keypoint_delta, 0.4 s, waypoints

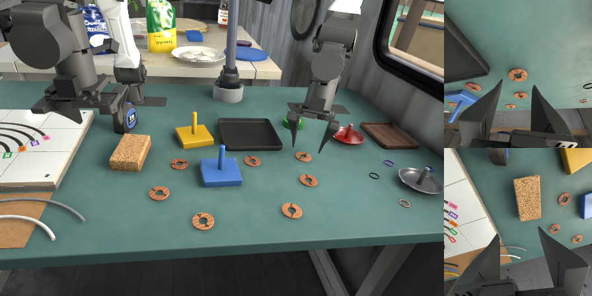R -217 273 492, 5 100 1, 100 -5 3, 75. L 231 356 573, -13 92 -36, 93 -2 -38, 58. Camera 391, 4 55 83, 100 -7 0

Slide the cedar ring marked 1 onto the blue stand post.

L500523504496494490496494490
